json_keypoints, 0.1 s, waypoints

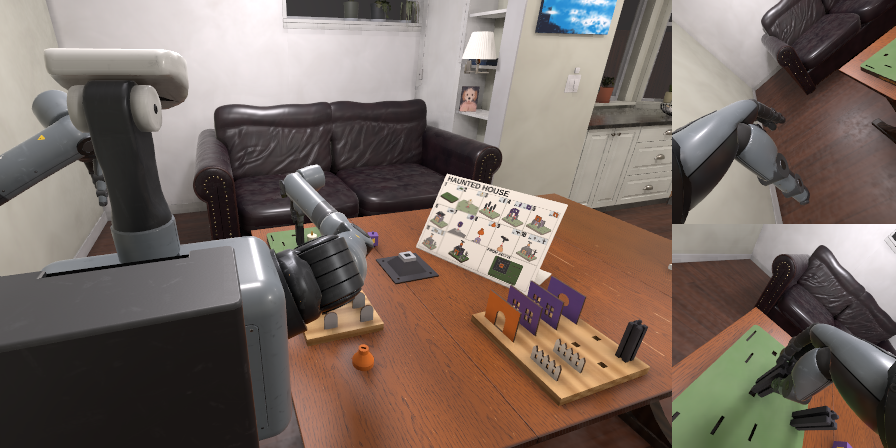R 788 -333 142, 5 0 -100, 100 4 5, 19, tips 17 29 123, 25 65 125, 6 64 124, -14 43 57. L 583 167 371, 0 0 -100, -100 0 0, 96, tips 17 13 122, 29 -106 123, 6 -107 125, -18 -107 121. Base. Camera -373 -86 673, 86 -29 -42, -31 -95 1
{"right": {"points": [782.6, -332.7, 261.4, 768.9, -333.8, 140.6, 807.9, -332.2, 142.5], "thumb": [16.7, 29.2, 123.0], "index": [25.2, 65.2, 124.7], "middle": [5.6, 64.4, 124.2], "ring": [-13.5, 42.6, 56.6]}, "left": {"points": [582.8, 167.5, 491.4, 524.7, 167.5, 371.4, 640.7, 167.5, 371.3], "thumb": [16.9, 12.7, 122.0], "index": [29.1, -106.0, 123.5], "middle": [5.6, -106.9, 124.6], "ring": [-18.0, -107.0, 121.0]}, "base": [0.0, 0.0, 0.000]}

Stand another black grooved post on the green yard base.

{"right": {"points": [781.1, -333.4, 260.3, 775.3, -334.0, 139.8, 799.5, -333.0, 141.1], "thumb": [21.7, 63.1, 107.7], "index": [24.2, 46.4, 118.3], "middle": [5.6, 47.9, 117.0], "ring": [-13.5, 42.7, 56.7]}, "left": {"points": [582.9, 167.7, 491.3, 524.8, 167.7, 371.3, 640.8, 167.6, 371.2]}, "base": [-0.1, 0.0, 0.000]}
